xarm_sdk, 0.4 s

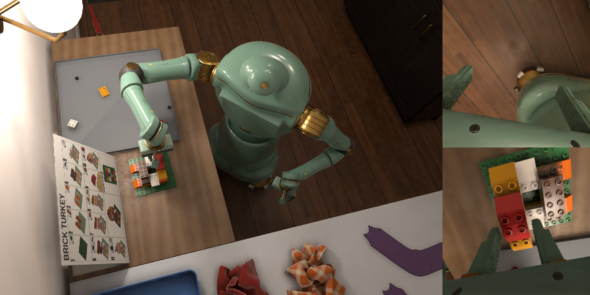R 572 -203 924, -1 0 -100, 72 -69 0, 41. L 286 292 495, 1 0 -100, -1 -100 0, 110. Base. Camera 962 140 2122, -41 -12 -90, -48 87 11
right.set_servo_cartesian([572.2, -202.6, 923.8, -179.9, 0.3, 46.3])
right.set_gripper_position(319)
left.set_servo_cartesian([285.5, 292.2, 494.6, -179.9, -0.4, -0.5])
left.set_gripper_position(850)
base.move(0.0, 0.0, 0.0)

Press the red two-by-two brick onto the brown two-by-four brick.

right.set_servo_cartesian([559.3, -211.6, 946.8, -179.8, 0.3, 42.0])
left.set_servo_cartesian([285.5, 292.2, 494.6, -179.9, -0.4, -0.6])
base.move(-0.1, -0.1, 0.0)
